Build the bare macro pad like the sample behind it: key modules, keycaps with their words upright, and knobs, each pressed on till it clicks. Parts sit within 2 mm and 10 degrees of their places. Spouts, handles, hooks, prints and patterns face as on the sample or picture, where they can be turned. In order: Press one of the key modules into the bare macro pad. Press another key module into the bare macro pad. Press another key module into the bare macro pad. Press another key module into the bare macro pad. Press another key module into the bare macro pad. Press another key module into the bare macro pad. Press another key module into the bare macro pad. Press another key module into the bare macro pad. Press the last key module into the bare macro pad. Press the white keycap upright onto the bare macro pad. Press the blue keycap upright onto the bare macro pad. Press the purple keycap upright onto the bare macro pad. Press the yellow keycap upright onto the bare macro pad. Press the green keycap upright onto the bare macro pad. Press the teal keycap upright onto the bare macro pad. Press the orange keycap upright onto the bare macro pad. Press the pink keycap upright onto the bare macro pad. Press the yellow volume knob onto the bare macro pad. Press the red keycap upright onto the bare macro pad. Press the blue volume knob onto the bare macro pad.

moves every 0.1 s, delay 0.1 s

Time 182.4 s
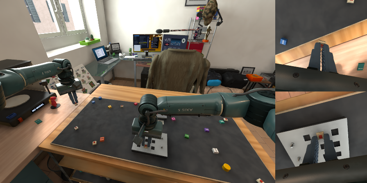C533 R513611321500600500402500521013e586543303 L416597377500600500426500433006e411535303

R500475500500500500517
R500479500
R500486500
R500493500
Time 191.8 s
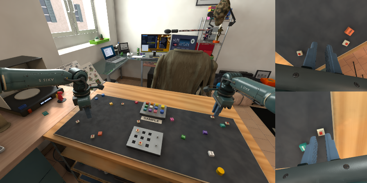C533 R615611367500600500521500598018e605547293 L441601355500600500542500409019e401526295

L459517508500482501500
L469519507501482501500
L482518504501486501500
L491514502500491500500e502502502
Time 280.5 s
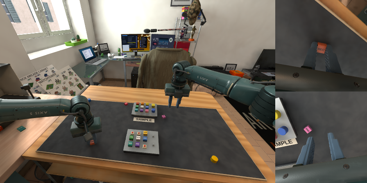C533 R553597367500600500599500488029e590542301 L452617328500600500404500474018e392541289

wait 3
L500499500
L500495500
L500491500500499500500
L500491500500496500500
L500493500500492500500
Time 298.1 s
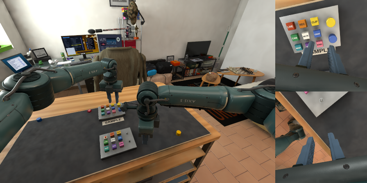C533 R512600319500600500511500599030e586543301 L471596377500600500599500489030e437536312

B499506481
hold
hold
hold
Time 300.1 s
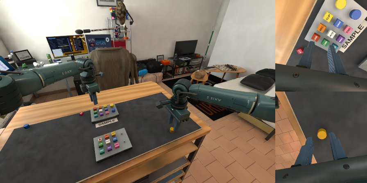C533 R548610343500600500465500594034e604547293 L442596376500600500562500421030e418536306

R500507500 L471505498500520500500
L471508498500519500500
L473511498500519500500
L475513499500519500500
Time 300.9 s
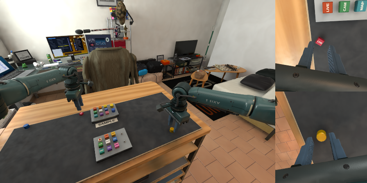C533 R548613343500600500462500592034e604548293 L422605375500600500509500400030e408541302

L497514500500520500500
L498512500500519500500
L499509500500514500500
L500506500500509500500
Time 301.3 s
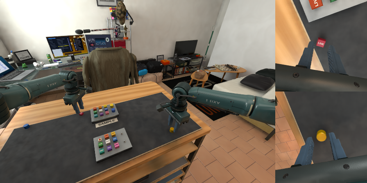C533 R548613343500600500462500592034e604548293 L420611375500600500481500402030e408544302

L500502500500505500500
hold
hold
R500506501 L500505500500499500500
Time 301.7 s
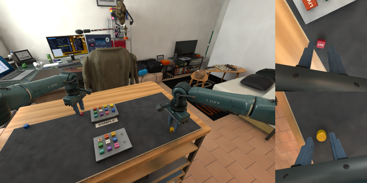C533 R548613343500600500462500592034e604548293 L420612375500600500475500403030e409545302

R500511501 L499509501
R500511500 L499511501500499500500
R500508500500500500466 L500510500
L500508500
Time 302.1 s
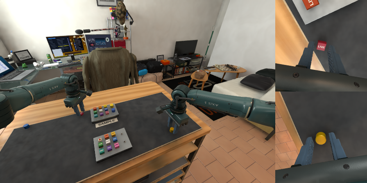C533 R548616344500600500462500592034e604550293 L420615375500600500476500403030e409547302

L500505500
R500500500
hold
hold
L500500500500500500470
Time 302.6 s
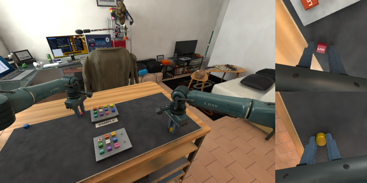C533 R548617344500600500462500592021e603550294 L420617375500600500476500403030e410548302

hold
hold
hold
hold
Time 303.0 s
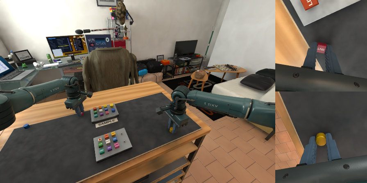C533 R548617344500600500462500592021e604550294 L420617375500600500476500403018e410548302

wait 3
R500497500
R500491500
R500484500 L500497500
R500477500 L500493500
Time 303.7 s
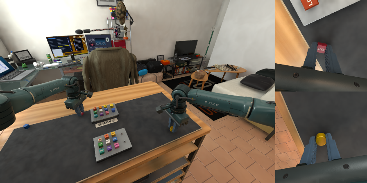C533 R548613344500600500462500592021e604549293 L420617375500600500476500403018e410548302

R500476500 L500489500500498500500
R500480500 L501488499500494500500
R500488500 L501489499500489500500
L502490498500485500500
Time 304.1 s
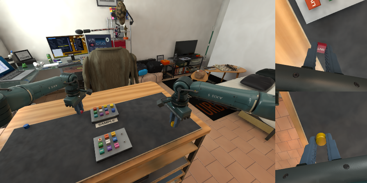C533 R548605344500600500462500592021e604545293 L420612375500600500485500401018e409545302

L504488495500482500500
L507484491500481500500
L510483488500481500500
L513484486500481500500e489486492
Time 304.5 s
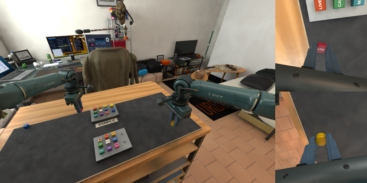C533 R548605344500600500462500593021e604545293 L423606371500600500512500401018e404542299

L515487484499481500500
L516488483500481500500
L516490482500481500500
L516491481500481500500
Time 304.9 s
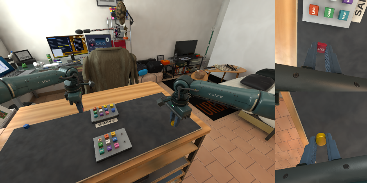C533 R548605344500600500462500593021e604545293 L429601365500600501535501406018e401538297

L516493481499481500500
L517494481499481500500
L517495481500481500500
L517495481500481500500
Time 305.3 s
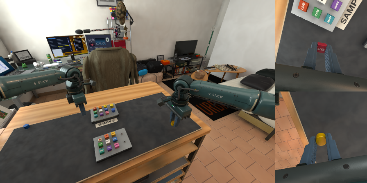C533 R548605344500600500462500592021e604545293 L437598356500600500563500422018e397535293

L517497481500481500500
L518498481500481500500
L518498481500481500500
L518499481500481499500
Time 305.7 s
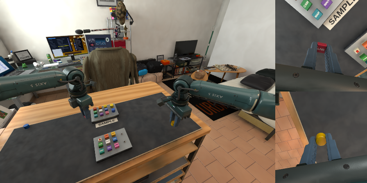C533 R548605344500600500462500592021e604545293 L443597349500600500580501439018e395534292

L517500481500481499500e499494498
L517501481499481500500e500494499
L517502480499481500500
L518503481500481500500
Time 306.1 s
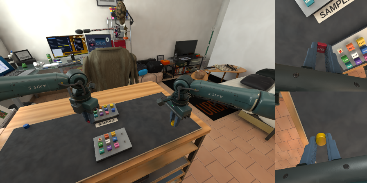C533 R548605344500600500462500592021e604545293 L450597340500600500593500464018e395532291

L516505482500481500500
L515506483500481500500
L514507485500481500500
L512508487500481500500
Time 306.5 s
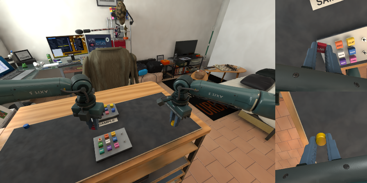C533 R548605344500600500462500592021e604545293 L458599332500600500600500495018e396532292

L510509489500482500500
L507509491500481500500
L505509494500481500500
L503509497500481500500
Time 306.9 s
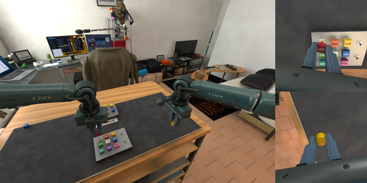C533 R548605344500600500462500593021e604545293 L461603328500600500598500519018e397533293

L502507498500484500500
L501505499500488500500
L500503499500493500500
L500502500
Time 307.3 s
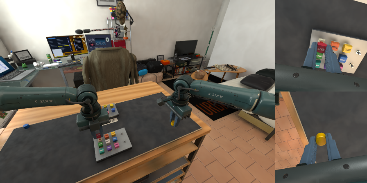C533 R548605344500600500462500593021e604545293 L462606328500600500592500539018e397535293

hold
hold
hold
L501505500
L501509500
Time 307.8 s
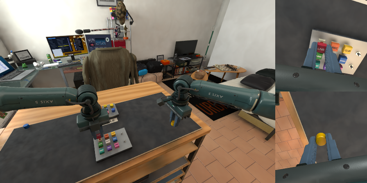C533 R548605344500600500462500593021e604545293 L462606328500600500592500540018e397535294

L500509500
L500505500
L500504500
L500504500
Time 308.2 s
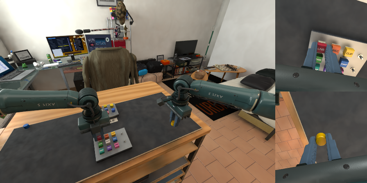C533 R548605344500600500462500592021e604545293 L462609328500600500592500540018e397537294

L500505500
L500506500e501499501
L500507500
L500509500
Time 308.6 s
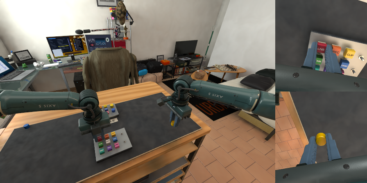C532 R548605344500600500462500593021e604545294 L462611328500600501592500540018e398537295

R500501500 L500511499
L500513500
hold
L500512500
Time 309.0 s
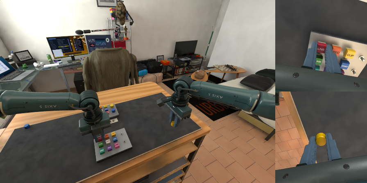C532 R548605344500600500462500592021e604546294 L462611328500600501592500540018e398537295

L500509500
L500505500
L500501500
L500498500
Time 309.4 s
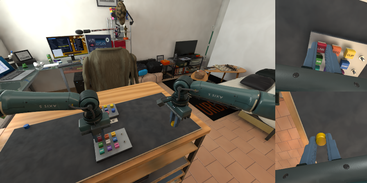C533 R548605344500600500462500592021e604545294 L462611328500600500592500540018e398537295

hold
hold
R493499499 L500498500500501500510
R484499498 L500499500500501500504
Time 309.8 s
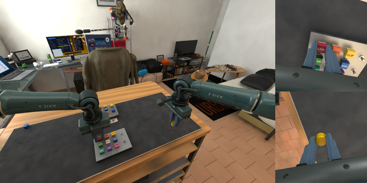C533 R548605343500600500462500593021e605545293 L462611328500600500592500540018e398537294

R472498496 L500500500500500500500
R462496495500499500500 L500500500
R454493494 L500493500
R449492493 L497485501
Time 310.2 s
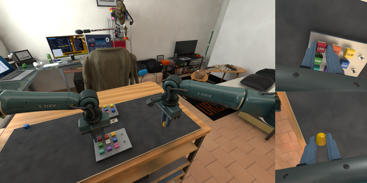C533 R532603341500600500461500592021e595545299 L462610328500600500592500540022e398537294

R447492492e462494515 L483478503
R447492492 L468476507
R448492492 L457481509
R448494492 L453487510500500500512
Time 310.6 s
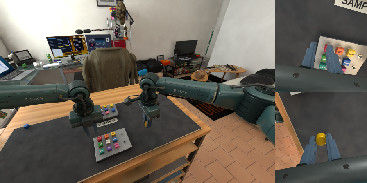C533 R513600339500600500461500592021e582543304 L453601330500600500592500540022e393534290

R449498492501499500500 L450492511
R452502493 L448494512e482499476
R461509494 L446496512
R471515496 L446498511
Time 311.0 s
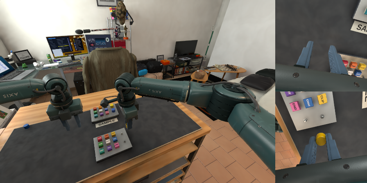C533 R490600335501600500460500592021e560543307 L428597335500600500592499540034e382534277

R484516498 L446500511
R493513499 L446501512500501500500
R499507500 L447501512
L447502512
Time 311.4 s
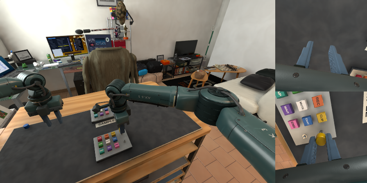C533 R485606335500600501461500592021e555546306 L405597340501600500592499539034e378536271

L447505512500500501500e499501498
L447507511e501501503
L447507512e503501506
L448509512
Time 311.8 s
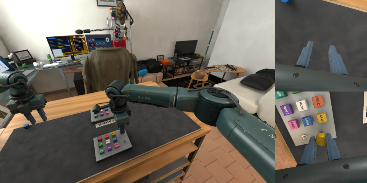C533 R485606335500600501460500592021e555546306 L385600345501600500592500539034e378537271

L449512511
L453516510
L461518509500501501500
L471519508
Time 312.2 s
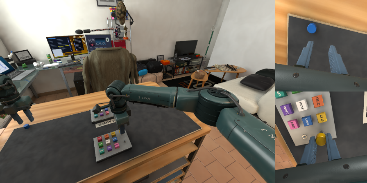C533 R485606335500600501460500592021e555546306 L363606350500600500592500539034e383541279

L483517505
L492514503
L497508501
hold
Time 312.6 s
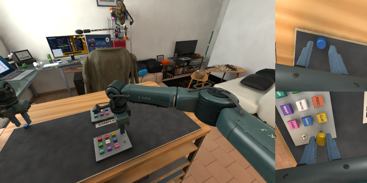C533 R485606335500600501460500592021e555546306 L358612351500600500592500538034e386544283

hold
hold
R500504501 L501505501
R499508501 L501510501
R499508501 L501511501
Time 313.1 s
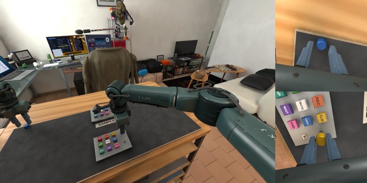C533 R485607335500600501460500592021e555547306 L358614351500600500592500538034e387545284

R500505500 L500508500500500500466
R500504500 L500504500
R500505500
R500506500
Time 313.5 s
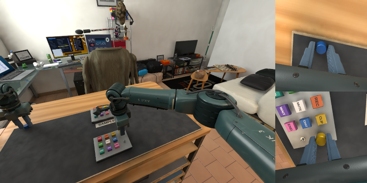C533 R485609335500600501460500592021e555548306 L358616351500600500592500538023e387546284

R500507500
R500508500
R500508500
R500511500 L500495500
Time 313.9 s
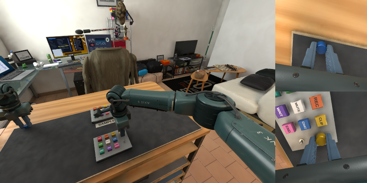C533 R485611335500600501460499592021e554549306 L358616351500600500592500538021e387546284

R500514500 L500489500
R500514500 L499481501
R500513500499499500500 L499477501
R501508500 L500479501
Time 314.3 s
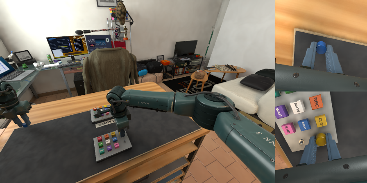C532 R485612336500600501461499592021e554550307 L358612351500600500592500538021e386544284

R501504500 L500485501
R500500500 L500492501
R500497500
hold
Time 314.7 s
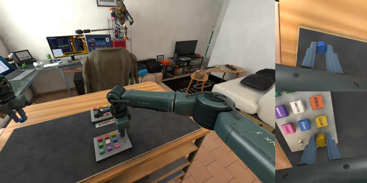C533 R485612335500600500460500592021e555549306 L358604351500600500592500538021e386541282

hold
R500498500500500500510 L508500499
R500499500500500500506 L517500497
L529499494
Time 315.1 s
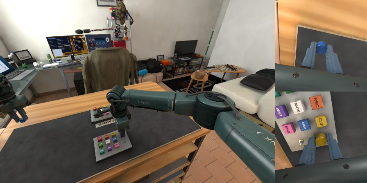C533 R485612335500600500460500592030e555549306 L361604351500600500592500538021e384540280

R501500500 L538499493
R501493500 L547498491e490494483
R501484501 L551497490e493492487
R507473505 L553497490
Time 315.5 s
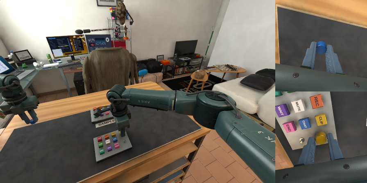C533 R485608335500600500460500592027e555547306 L380603347499600500592501538021e379538273

R515466512 L553497490500499499500
R525469520 L553496490
R532479526500500500540 L554496490
R538489531500500500540 L554496491
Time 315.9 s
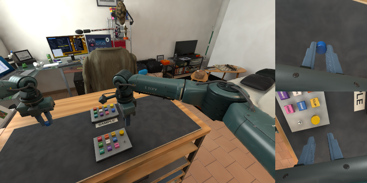C533 R493597341500600500460500592027e559542307 L400602343500600501592500539021e379537272

R540495533499500500538 L553496491
R541500534 L552496490e509494514
R541502534 L553496490e511492516
R541504533 L553496491
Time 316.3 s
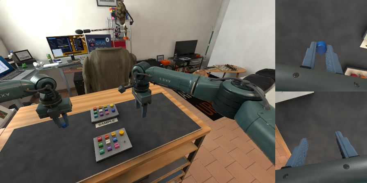C533 R510595355500600499460500592063e567541307 L422600339500600500592500539021e381535276

R539505531 L553497491
R533505527 L553497490
R526504522 L552497490
R518502515 L553498490500499500500
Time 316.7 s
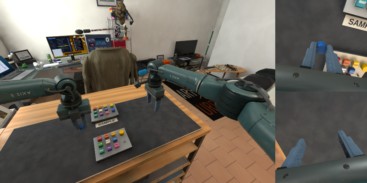C533 R526597368500600499460500592070e570541306 L445599334500600500592500539021e388533284

R512501510 L552499490e527493525
R506500505 L553500490e532492526
L552501491
L551504491
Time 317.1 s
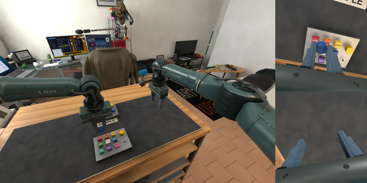C533 R530597371500600500460500591070e568542306 L468598330499600500592501540021e400530295

L548507491
L541510493
L531512495
L519513496
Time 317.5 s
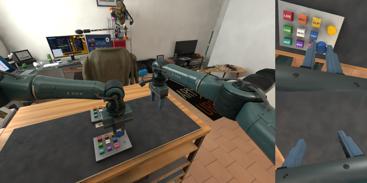C533 R530597371500600500460500592070e568542306 L486602327499600500592501540021e415531304

R500500500 L509512498
hold
L500502500
hold
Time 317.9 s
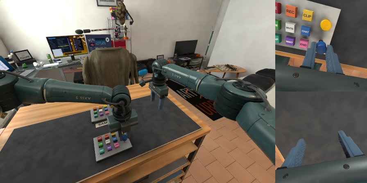C533 R530597371500600500460500592070e568542306 L490606326500600500592500540021e420534307

hold
L500503500
L500506499
L500506499
L500504500
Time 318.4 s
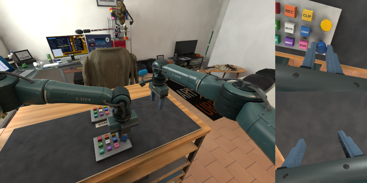C533 R530597371500600500460500592070e569542306 L490607325500600500592500540021e420534307

L500504500
L500505500
L500506500
L500508500
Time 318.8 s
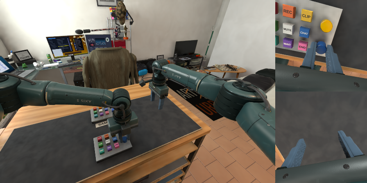C533 R530597371500600500460500592070e569542306 L490609326500600500592500540021e420535307

L500508500
L500508500
L500511500
L500514500
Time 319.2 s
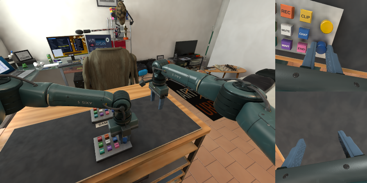C532 R530597371500600500460500592070e569542307 L490611326500600500592500540021e421537308

hold
hold
L500507500
L500503500
